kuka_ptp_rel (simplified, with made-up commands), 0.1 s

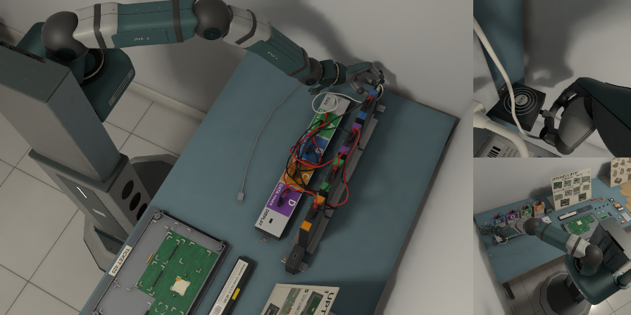R joints 58 84 60 -33 -71, 459 -688 86, -12 -88 -46, 99 -16 4, 1, tips 18 34 107, 18 57 108, 7 45 65. Torso joints 768. Base. Camera -464 -792 1431, 37 26 -89, 45 -89 -7

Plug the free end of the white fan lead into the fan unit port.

PTP_REL {A1 -0.01, A2 0.31, A3 -0.63, A4 0.33, A5 0.00}
GRIP(0.0)
